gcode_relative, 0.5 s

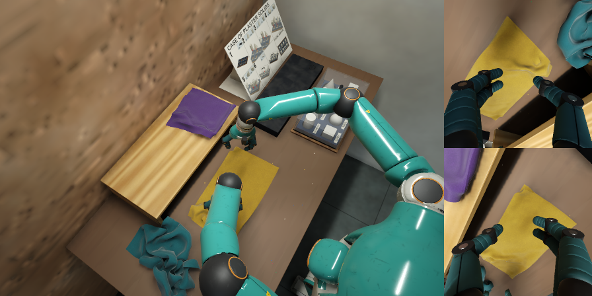R 584 -237 145, 16 1 -99, -77 -62 -14, 50, tips 0 -34 145, 12 33 147, -12 33 146. L 499 -5 130, 13 0 -99, 79 61 11, 50, tips 0 34 146, 12 -33 146, -12 -33 147. Base. Camera 278 268 1121, 31 -41 -86, -83 -55 -4

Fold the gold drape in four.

T1 G91 G1 X1.3 Y42.0 Z-16.0 A-2.6 B0.5 C17.5 S50.4
T2 G91 G1 X-21.6 Y-43.0 Z-13.4 A-1.9 B1.4 C17.9 S50.6
